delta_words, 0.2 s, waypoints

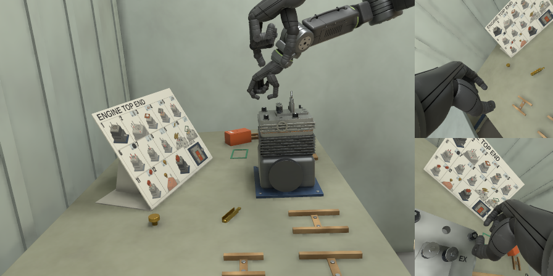R 152 203 1076, -1 100 0, -92 -1 39, 12, tips 14 22 90, 14 57 92, 6 36 62, -8 33 55, -18 33 50. L 103 48 601, 0 100 0, 90 0 -43, 14, tips 12 -21 104, 13 -59 106, 5 -37 62, -8 -33 55, -18 -33 50. Base. Camera 1184, -2 27 96, 100 8 0

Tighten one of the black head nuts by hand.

R down 2 ccw 8 open 1t500501500i500500500m500500499l500500500 L right 0 open 1t500500500i499500500m500500500r500500500l500500499
